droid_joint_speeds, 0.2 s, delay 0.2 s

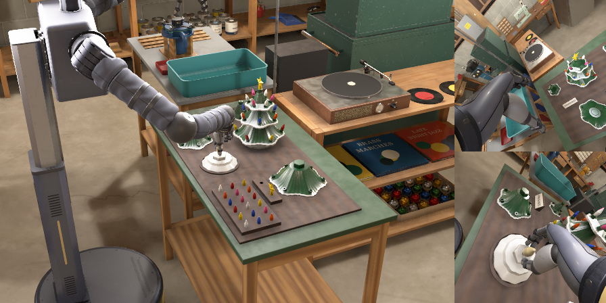R joints 48 36 -76 82 82 -42 -40, 510 -99 877, 0 -1 -100, 29 96 -1, 30, tips 15 24 124, 24 69 126, 7 70 125, -10 40 66, -22 40 59. L joints 83 54 -52 115 68 -100 51, 520 241 1308, 0 0 -100, -100 0 0, 96, tips 15 12 123, 21 -106 124, 4 -106 125, -13 -107 122, -28 -104 102. Torso joints 854. Base. Camera -143 -1928 2037, 30 80 -52, 94 -35 -1

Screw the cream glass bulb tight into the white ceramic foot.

[0.29, -0.62, -0.02, -1.04, 0.45, -1.34, -2.04, 0.68, 0.000, 0.000, 0.000, 0.000, 0.000, 0.000, 0.000, 0.000, 0.000, 0.000, 0.000, 0.000, 0.000, 0.000, 0.000, 0.00, 0.00, 0.00, 0.00, 0.00, 0.01, -0.01, 0.00, 0.000, 0.000, 0.000, 0.000, 0.000, 0.000, 0.000, 0.000, 0.000, 0.000, 0.000, 0.000, 0.000, 0.000, 0.000, 0.000, 0.000, 0.000, 0.00]
